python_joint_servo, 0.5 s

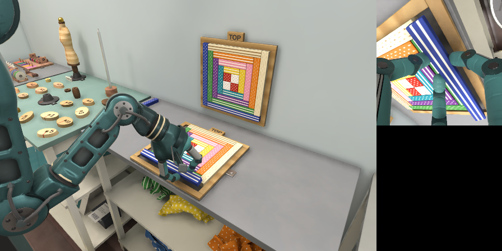R joints -14 -16 142 -24 -80 -135, 369 38 44, 28 15 -95, -83 54 -16, 28, tips 0 -22 151, 20 12 152, -18 11 151. Torso joints 629. Base. Camera 216 -421 472, 31 80 -52, 93 -38 -3
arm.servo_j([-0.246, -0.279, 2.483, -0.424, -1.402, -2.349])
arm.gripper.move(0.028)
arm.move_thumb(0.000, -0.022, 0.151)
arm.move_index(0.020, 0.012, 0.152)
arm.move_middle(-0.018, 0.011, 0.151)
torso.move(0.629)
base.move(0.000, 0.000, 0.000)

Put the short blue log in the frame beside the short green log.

arm.servo_j([-0.236, -0.294, 2.471, -0.419, -1.379, -2.334])
arm.gripper.move(0.013)
arm.move_thumb(0.000, -0.018, 0.149)
arm.move_index(0.011, 0.007, 0.148)
arm.move_middle(-0.012, 0.007, 0.148)
